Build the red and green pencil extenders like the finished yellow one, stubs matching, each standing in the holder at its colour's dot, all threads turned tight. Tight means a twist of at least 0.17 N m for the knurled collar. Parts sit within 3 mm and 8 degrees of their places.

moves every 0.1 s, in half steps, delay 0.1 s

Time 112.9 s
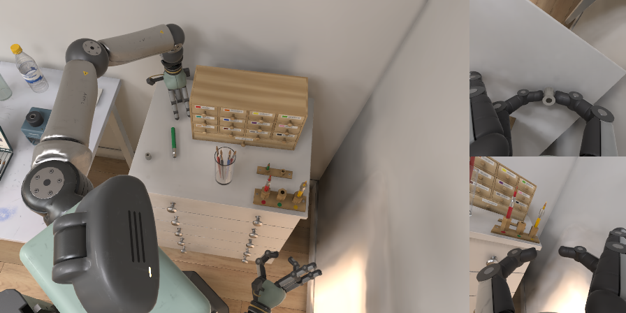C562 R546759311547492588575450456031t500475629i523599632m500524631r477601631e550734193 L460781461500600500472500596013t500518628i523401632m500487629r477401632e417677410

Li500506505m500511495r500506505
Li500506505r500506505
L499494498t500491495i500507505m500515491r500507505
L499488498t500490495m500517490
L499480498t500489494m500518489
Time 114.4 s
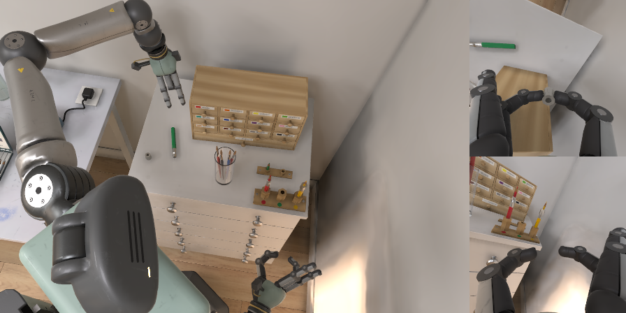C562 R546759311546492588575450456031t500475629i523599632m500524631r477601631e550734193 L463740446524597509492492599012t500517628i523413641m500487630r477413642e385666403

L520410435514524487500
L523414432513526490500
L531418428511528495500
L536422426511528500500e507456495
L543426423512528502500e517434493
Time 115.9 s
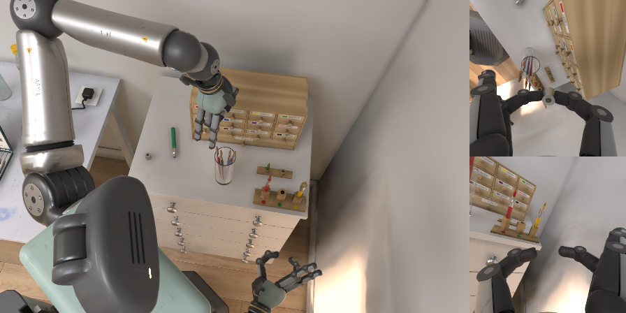C562 R546759311547492588575450456031t500475629i523599632m500524631r477601631e550734193 L503705386521597509558480579012t500517628i523413641m500487630r477413642e412628393

L572560444493502514500
L571564448493502514500
L570566449493502514500
L568570450492500512500
L563568454494500511500e602532470
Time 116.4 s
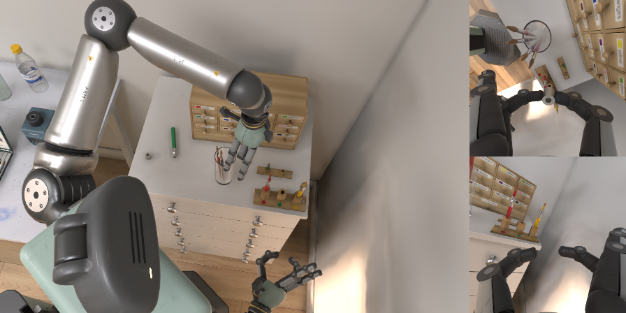C562 R546759311547492588575450456031t500475629i523599632m500524631r477601631e550734193 L523722371507600502561494579012t500517628i523413641m500487630r477413642e445630389

L553560460496500510500
L539550468497500508500
L524540479495500504500
L513526490
L503514497500500500500
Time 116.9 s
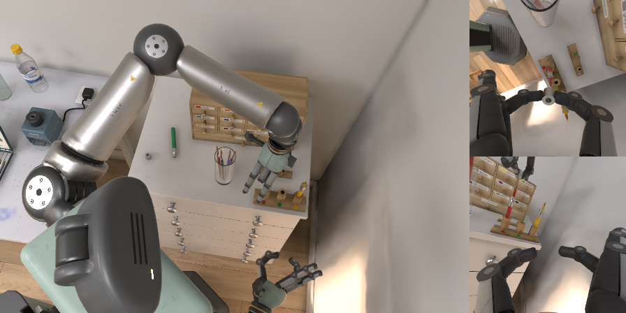C562 R546759311547492588575450456031t500475629i523599632m500524631r477601631e550734193 L535737362498600498561503579012t500517628i523413641m500487630r477413642e467639382

L497508499
hold
L498500501
Lt500490495m500518488
hold
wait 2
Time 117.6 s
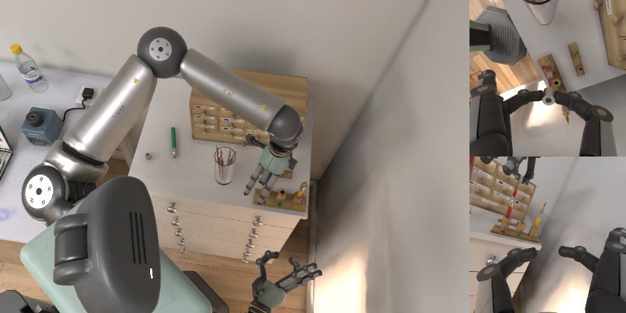C562 R546759311547492588575450456031t500475629i523599632m500524631r477601631e550734193 L536739362498600498561503579012t500517628i523413641m500487630r477413642e469641382

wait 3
L496498502
L494498502
hold
hold
L497500499
hold
L498504501498500501500
L499508503497500503500
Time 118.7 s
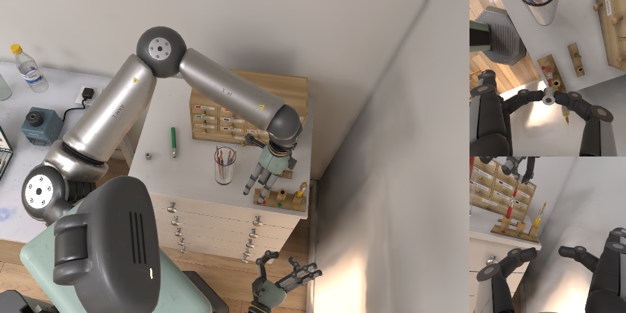C562 R546759311547492588575450456031t500475629i523599632m500524631r477601631e550734193 L535739362498600498561503579012t500517628i523413641m500487630r477413642e468641382

L498520501
L498528501
L496524500
L496514502500500500500
hold
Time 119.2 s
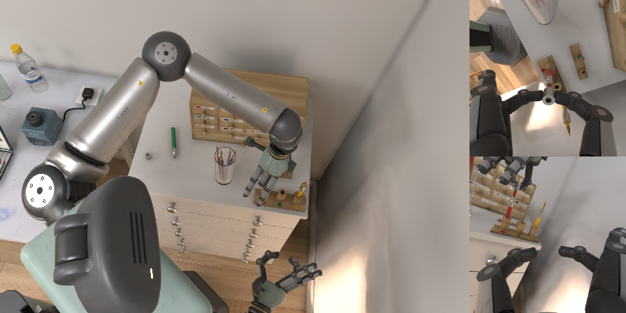C562 R546759311547492588575450456031t500475629i523599632m500524631r477601631e550734193 L536745363496600497561505579012t500517628i523413641m500487630r477413642e470644383

L497500499
hold
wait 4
L496500500
L496504500
L494508502
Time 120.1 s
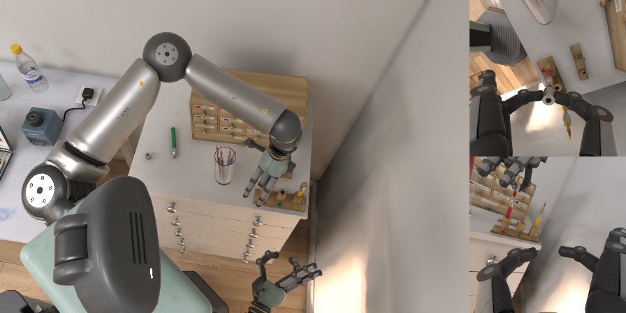C562 R546759311547492588575450456031t500475629i523599632m500524631r477601631e550734193 L535745363496600497561505579012t500517628i523413641m500487630r477413642e471645383

L496508502
L498508501499500498500
L497508499
L496508500
L497506499
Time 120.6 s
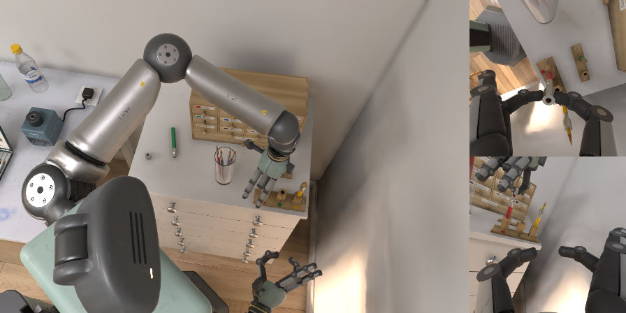C562 R546759311547492588575450456031t500475629i523599632m500524631r477601631e550734193 L535748363497600496561505579012t500517628i523413641m500487630r477413642e471646384

hold
L498502501
L498502501
L497504499
L497504499
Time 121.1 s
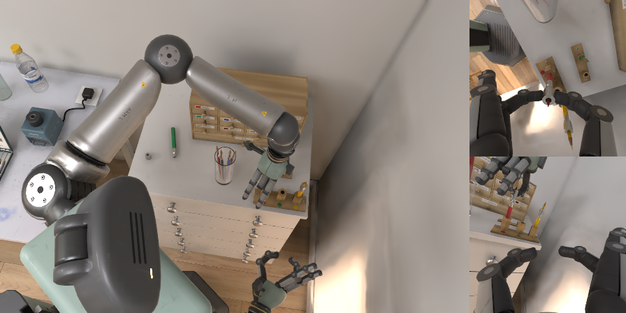C562 R546759311547492588575450456031t500475629i523599632m500524631r477601631e550734193 L535749363497600496561505579012t500517628i523413641m500487630r477413642e471647384

L497504499
L496508500
L496512502
L498510501
L497508499
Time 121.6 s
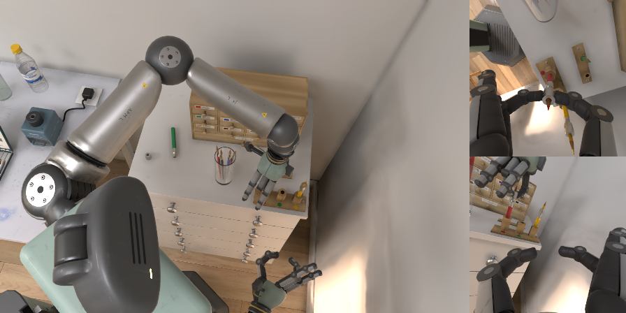C562 R546759311547492588575450456031t500475629i523599632m500524631r477601631e550734193 L535751363497600496561505579012t500517628i523413641m500487630r477413642e472648384

L496508500
L496506500
hold
L498500501
hold
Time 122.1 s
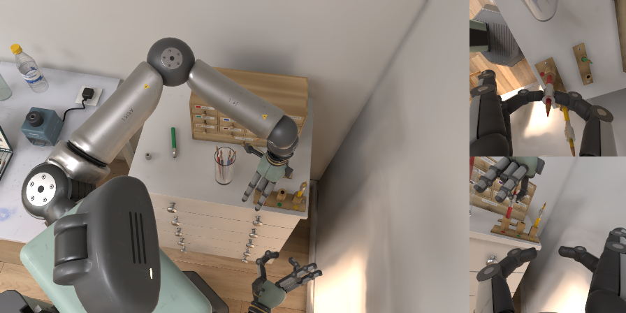C562 R546759311547492588575450456031t500475629i523599632m500524631r477601631e550734193 L535753363497600496561505579012t500517628i523413641m500487630r477413642e472649384

hold
L497500499500512500500
L497502499500526500500t500491496
L497502499500540500500e507486486
L497500499500554500500t500491497m500517490
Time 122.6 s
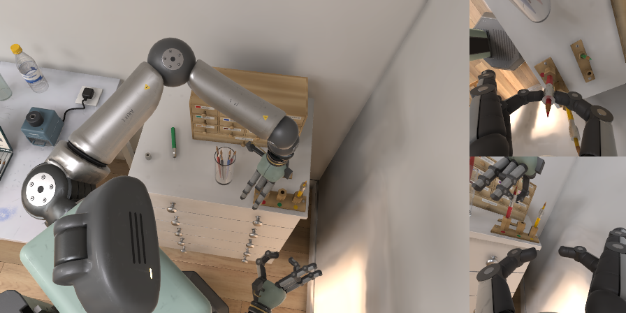C562 R546759311547492588575450456031t500475629i523599632m500524631r477601631e550734193 L535753363496600496571505570012t500517628i523413641m500487630r477413642e473649384

L496500502500578500500
L496500502500592500500t500492497m500516490
L497500499500562500500
hold
L498500501500504500500
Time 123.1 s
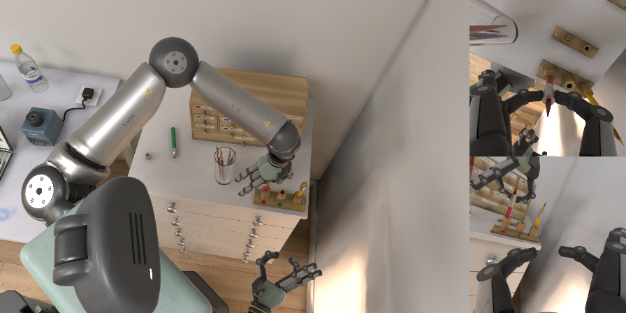C562 R546759311547492588575450456031t500475629i523599632m500524631r477601631e550734193 L535753363495600499598506518012t500517629i523413641m500487630r477413642e474644379

hold
hold
L498498501501498493500t500494498m500512493
L498496501502496488500t500498499m500504498
L496496502501494493500t500501500m500500501
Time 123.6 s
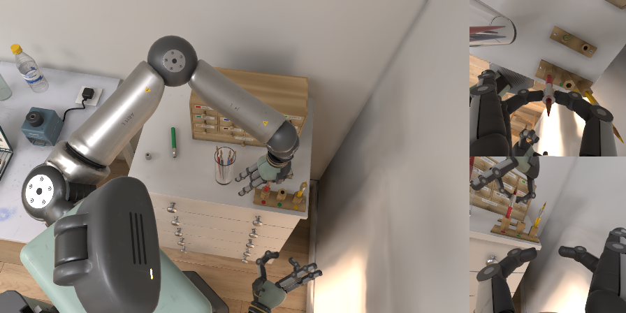C562 R546759311547492588575450456031t500475629i523599632m500524631r477601631e550734193 L535753363498600500598502518012t500517629i523413641m500487630r477413642e474643379

L497498499501490497500m500499500
L499498498500476500500t500501500
L497498499500468500500m500499499
L496498502500478500500t500503499m500498499
Lt500505499m500496499
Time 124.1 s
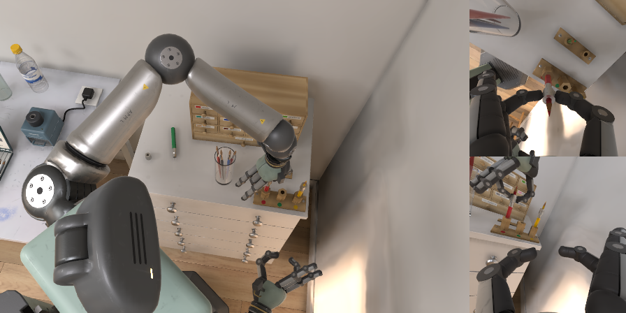C562 R546759311547492588575450456031t500475629i523599632m500524631r477601631e550734193 L535753363499600500593501536016t500519629i523413641m500485630r477413642e472644381

L497498499499498498500
Lt500501500i500494496m500497500r500494496
L497500499500500500500i500492494m500498501r500489492
L499500498i500489492r500489492
L505500487r500490492e512498486
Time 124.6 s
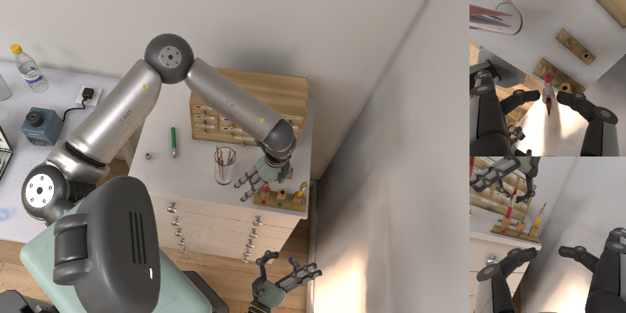C562 R546759311547492588575450456031t500475629i523599632m500524631r477601631e550734193 L535753363500600500593500538024t500522628i523408638m500481630r477407637e472645382

L511502476i500493494r500493494
L521500487i500493494
L525498507i500496497r500496497
L509498516i500496496
L487500516i500497497
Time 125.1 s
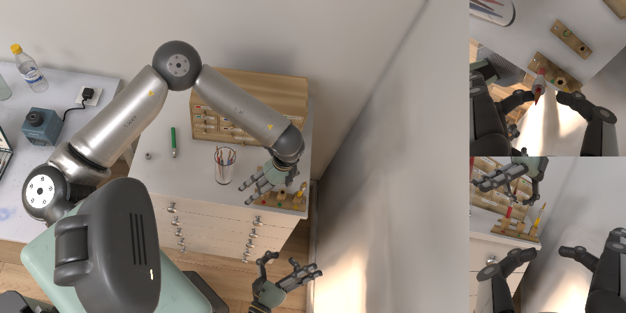C562 R546759311547492588575450456031t500475629i523599632m500524631r477601631e550734192 L541753361500600500593500538024t500522629i523400631m500481630r477399631e476645378

L482500514i500498498
L485498515
L489498520
L493500520
L495500515500502500500
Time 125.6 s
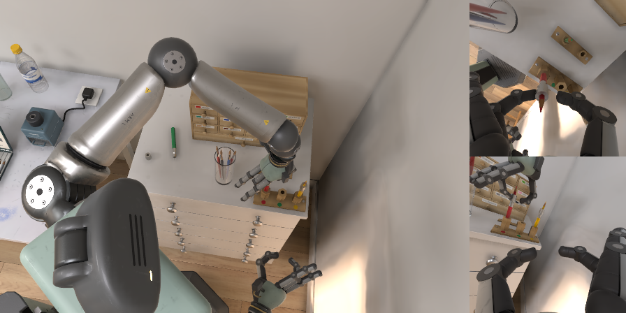C562 R546759311547492588575450456031t500475629i523599632m500524631r477601631e550734192 L538753364500600500593501538027t500522629i523398629m500477631r477397629e474645380

Lm500504499
L500498504m500505499
L500498504
L500498506m500506498
L499498507m500507498
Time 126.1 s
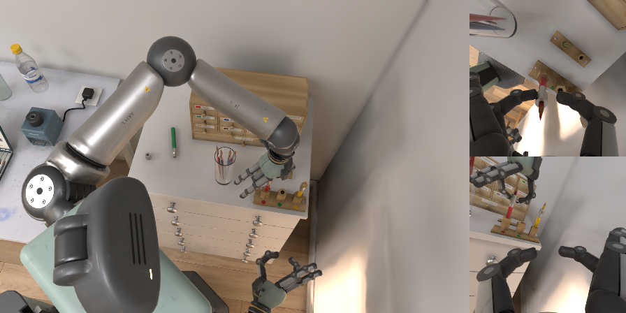C562 R546759311547492588575450456031t500475629i523599632m500524631r477601631e550734193 L538753366499600500593501537027t500522628i523398629m500477632r477397629e473645381

L497498512
L491498515m500507497
L478498505
L466498491m500501499
L463498485m500497501
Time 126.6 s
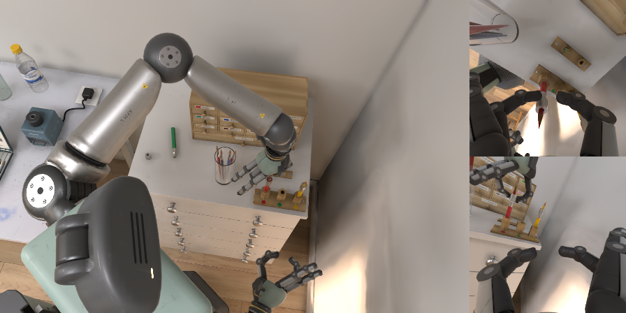C562 R546759311547492588575450456031t500475629i523599632m500524631r477601631e550734193 L535754367499600500593501537020t500522629i523398629m500484629r477397629e471645382

L470498486
L490498487
L509500485m500498501
L513500484500502500500
L508498483t500500501
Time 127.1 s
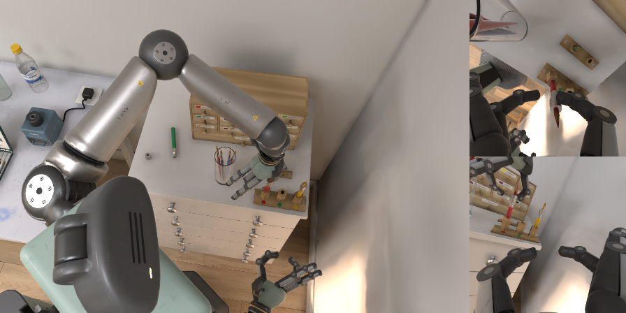C562 R546759311547492588575450456031t500475629i523599632m500524631r477601631e550734193 L532754364499600500593500537023t500522628i523398629m500481630r477397629e469644384

L505498481
L502500480t500498500
L499500483
L495500489
L494500492t500496499
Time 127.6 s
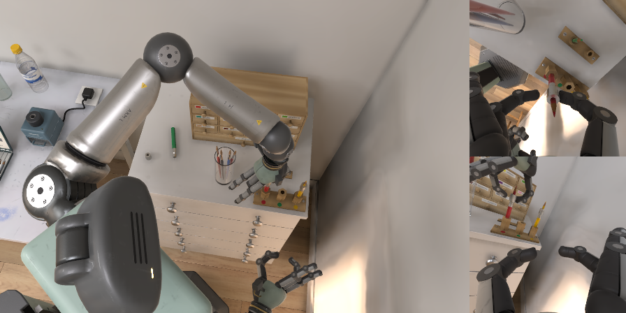C562 R546759311547492588575450456031t500475629i523599632m500524631r477601631e550734192 L534753361500600500593500536026t500524630i523398629m500480631r477397629e471644382

L492500492t500495499
L492498492
L494498492t500495498
L496500486t500494498
L499500483t500494497
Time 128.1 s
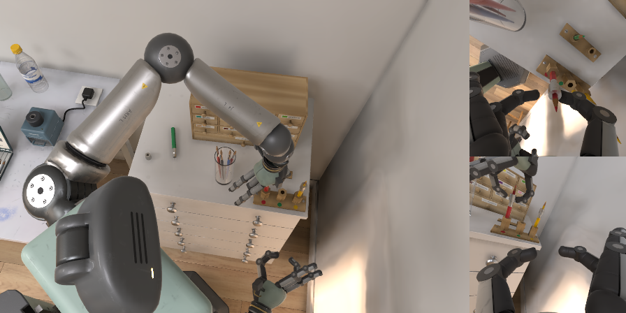C562 R546759311547492588575450456031t500475629i523599632m500524631r477601631e550734192 L534753359500600500593500536025t500523630i523398629m500480631r477397629e471644382

L513498495t500494497e514500487
L529498512t500499499e519502483
L532500519t500502501
L525500518t500503501
L504498516
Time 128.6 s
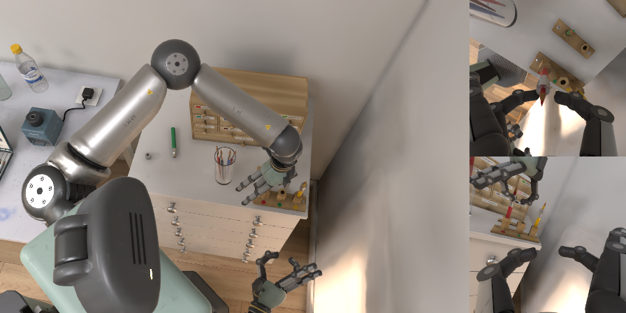C562 R546759311547492588575450456031t500475629i523599632m500524631r477601631e550734193 L540754360499600500593501536021t500519628i523398629m500480631r477397629e475645378

L487498514
L482498514
L487498514500502500500
L490498517
L494500518m500503499
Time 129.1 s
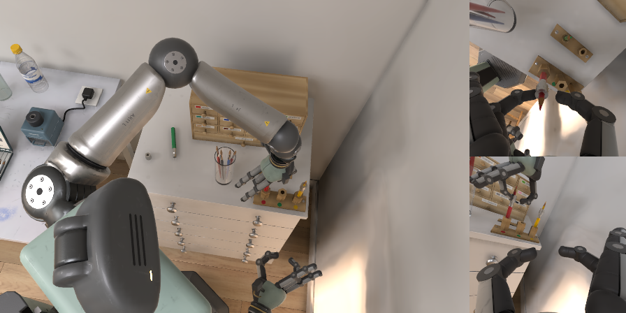C562 R546759311547492588575450456031t500475629i523599632m500524631r477601631e550734192 L538753363499600499594501535025t500521629i523398629m500478632r477397629e474645380

L497500512
L499498507m500505498
L500498506
L500498506m500506498
L500498504m500507497
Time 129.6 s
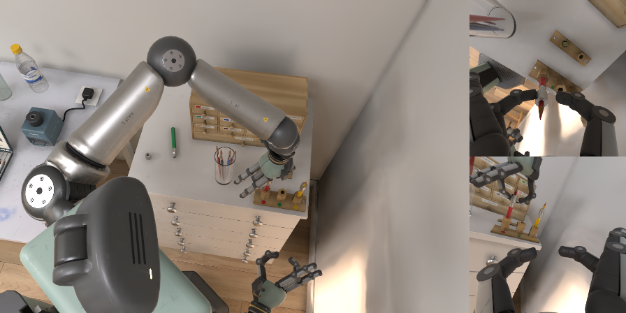C562 R546759311546492588575450456031t500475629i523599632m500524631r477601631e550734193 L538754365499600499594501535027t500521629i523398629m500477632r477397629e473645381

L499498507
L497498512m500507497
L493498514m500507497
L480498504m500505498
L464498491m500501500
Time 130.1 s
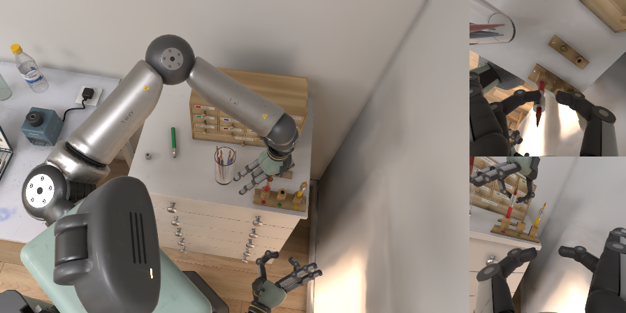C562 R546759311547492588575450456031t500475629i523599632m500524631r477601631e550734193 L537754368500600499594501535020t500521629i523398629m500484629r477397629e472645382

L461496486m500497502
L469496487m500496502
L490498487
L509500485500502500500
L513500484
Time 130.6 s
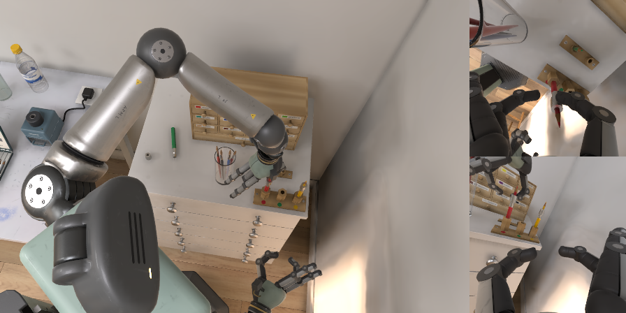C562 R546759311547492588575450456031t500475629i523599632m500524631r477601631e550734193 L531753365500600500594500535022t500521629i523398629m500481630r477397629e468643384

L510500483
L507500480
L501500478
L497500484
L495498487
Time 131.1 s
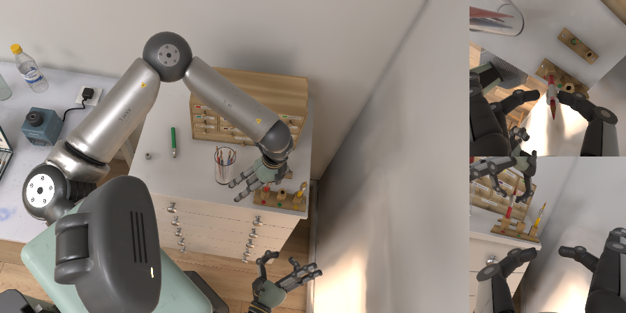C562 R546759311547492588575450456031t500475629i523599632m500524631r477601631e550734193 L534753362500600500594500535025t500523630i523398629m500481630r477397629e471644382

Lt500497499
L493500494
L492500492t500496499
L493498490
L496498486t500494498
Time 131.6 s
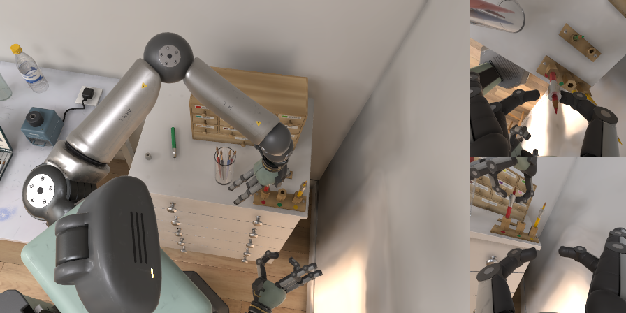C562 R546759311547492588575450456031t500475629i523599632m500524631r477601631e550734192 L534753360500600500594500534026t500524630i523398629m500481630r477397629e471644382

L502500484
L514500496t500495498
L526498511t500498499
L520498511t500501500
Lt500502501e507496491
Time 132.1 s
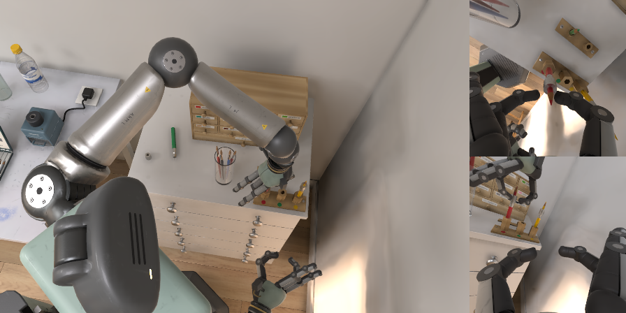C562 R546759311547492588575450456031t500475629i523599632m500524631r477601631e550734193 L538753359500600500594500534020t500519628i523398629m500481630r477397629e474645380

hold
hold
L509498505t500501500
L518498512t500501500
L506500515500502500500
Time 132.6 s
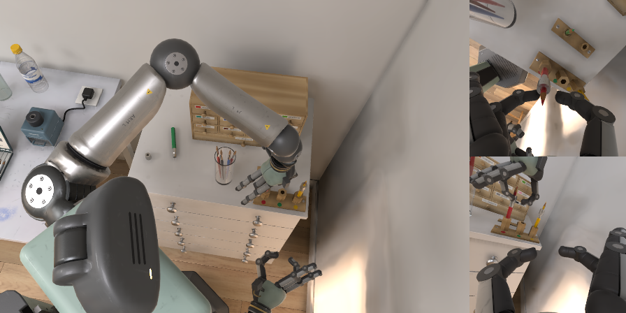C562 R546759311547492588575450456031t500475629i523599632m500524631r477601631e550734193 L539753360500600500594500534022t500521629i523398629m500481630r477397629e475644378

L489500515
L484498513
L485498515
L489498520
L493498520
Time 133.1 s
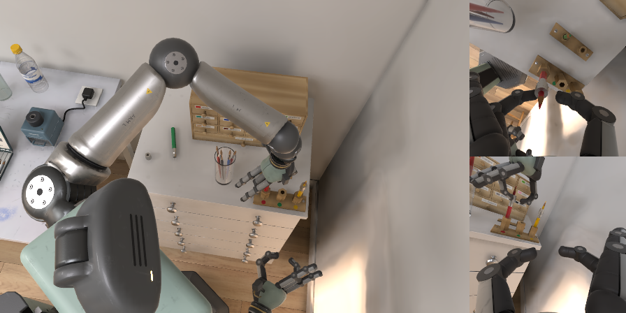C562 R546759311547492588575450456031t500475629i523599632m500524631r477601631e550734192 L538753363499600500594501533025t500521629i523398629m500478631r477397629e474645379

L497498514
Lm500504499
L502498504
L500498504m500505498
L500498506m500506498
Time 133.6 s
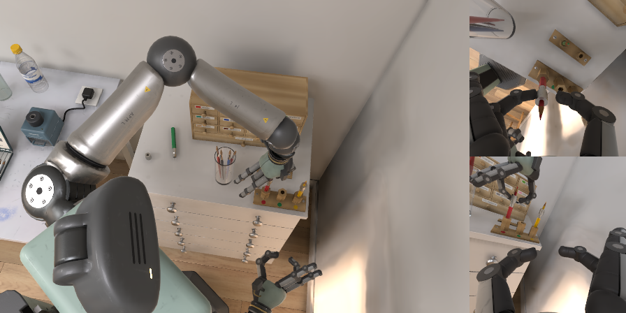C562 R546759311546492588575450456031t500475629i523599632m500524631r477601631e550734193 L538754365499600500594501533027t500521629i523398629m500477632r477397629e473645380

L499498507
L497498512m500507498
L493498514
L480498504m500505498
L464498491m500500499
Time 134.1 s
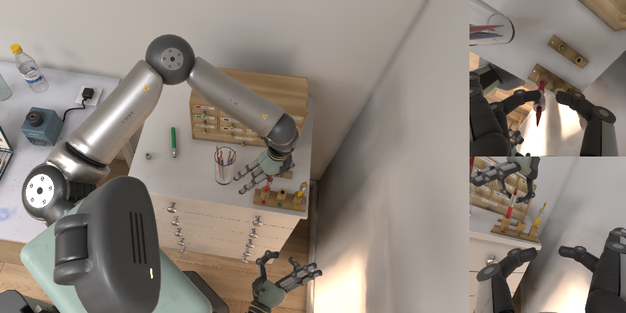C562 R546759311547492588575450456031t500475629i523599632m500524631r477601631e550734193 L537754368500600500594501533021t500521629i523398629m500483630r477397629e472645381

L462498488m500497501
L469498487500502500500
L490498487
L508498483
L513500484
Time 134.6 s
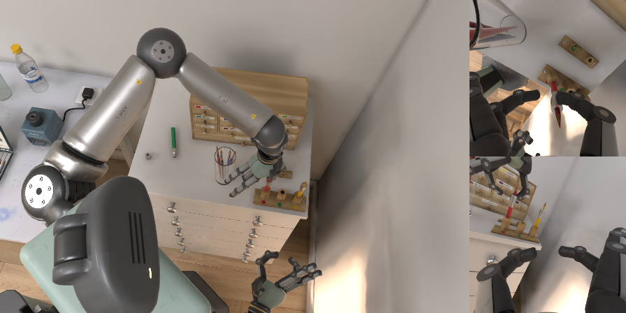C562 R546759311547492588575450456031t500475629i523599632m500524631r477601631e550734193 L531753365500600500595500533022t500521629i523398629m500481630r477397629e468643384

L508500483
L504498479
L501500478
L498500479
L494500481t500497499
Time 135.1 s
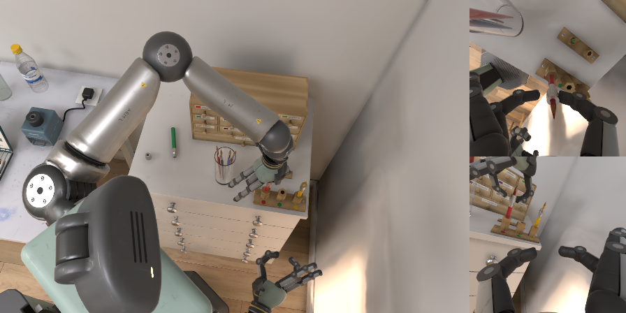C562 R546759311547492588575450456031t500475629i523599632m500524631r477601631e550734193 L534753361500600500594500533025t500524630i523398629m500481630r477397629e471644382

L494500481
L499500483t500496499
L514498496t500496499
L529498512t500499500
L533500516500502500500
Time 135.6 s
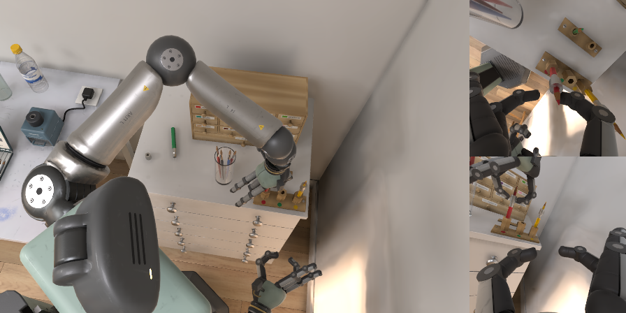C562 R546759311547492588575450456031t500475629i523599632m500524631r477601631e550734192 L536753358499600500595501532022t500520629i523398629m500481630r477397629e473644380

L526498515t500501500
L505498513
L487498514
L482498514
L487498516
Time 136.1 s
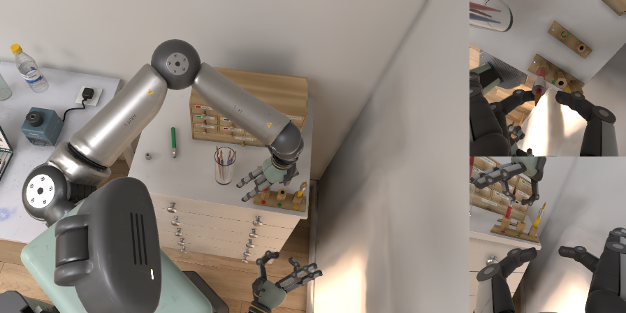C562 R546759311547492588575450456031t500475629i523599632m500524631r477601631e550734193 L539753361499600499595501531023t500521629i523398629m500481631r477397629e475645379

L491498519502500499500
L493500518e497494499
L497500514
L499498509m500504498
L502498504
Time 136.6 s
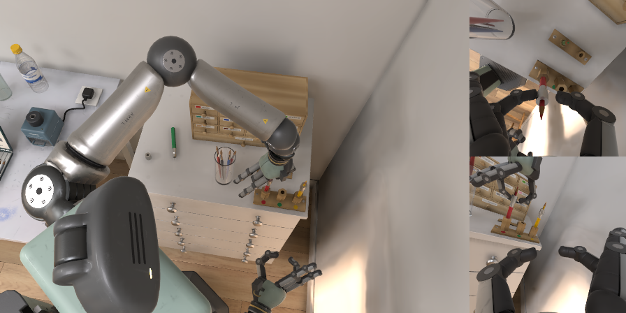C562 R546759311546492588575450456031t500475629i523599632m500524631r477601631e550734193 L538754365500600500595500532026t500521629i523398629m500477632r477397629e473644380

L502498504m500505498
L500496504
L499498507m500506498
L497498512m500507498
L494498516
